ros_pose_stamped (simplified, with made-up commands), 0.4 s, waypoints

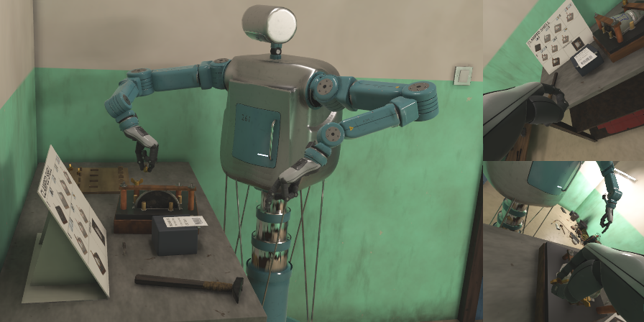R 426 -202 975, -1 0 -100, -27 96 0, 4, tips 15 32 124, 16 58 126, 7 44 66. L 379 359 988, 0 0 -100, -95 30 0, 0, tips 33 -78 95, 29 -110 121, 5 -40 64. Base. Camera 1661 1331 1535, -72 -65 -26, -68 73 6
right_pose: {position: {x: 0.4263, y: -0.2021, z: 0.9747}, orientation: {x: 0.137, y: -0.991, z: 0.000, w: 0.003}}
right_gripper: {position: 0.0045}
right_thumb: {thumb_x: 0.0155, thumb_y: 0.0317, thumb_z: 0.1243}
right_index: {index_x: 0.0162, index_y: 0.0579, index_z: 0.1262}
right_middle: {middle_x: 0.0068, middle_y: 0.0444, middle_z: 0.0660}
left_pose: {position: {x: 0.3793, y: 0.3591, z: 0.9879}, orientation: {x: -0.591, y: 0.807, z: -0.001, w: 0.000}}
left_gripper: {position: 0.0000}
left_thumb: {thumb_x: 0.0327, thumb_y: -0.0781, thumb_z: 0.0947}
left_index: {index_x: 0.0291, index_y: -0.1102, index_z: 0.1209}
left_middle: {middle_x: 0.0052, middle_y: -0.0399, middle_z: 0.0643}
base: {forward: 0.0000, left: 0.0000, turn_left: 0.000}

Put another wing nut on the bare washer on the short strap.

right_pose: {position: {x: 0.4187, y: -0.1551, z: 0.9850}, orientation: {x: 0.354, y: -0.935, z: -0.001, w: 0.002}}
right_gripper: {position: 0.0001}
right_thumb: {thumb_x: 0.0162, thumb_y: 0.0372, thumb_z: 0.1230}
right_index: {index_x: 0.0170, index_y: 0.0518, index_z: 0.1241}
right_middle: {middle_x: 0.0068, middle_y: 0.0444, middle_z: 0.0657}
left_thumb: {thumb_x: 0.0327, thumb_y: -0.0781, thumb_z: 0.0946}
left_index: {index_x: 0.0291, index_y: -0.1100, index_z: 0.1210}
left_middle: {middle_x: 0.0052, middle_y: -0.0399, middle_z: 0.0642}
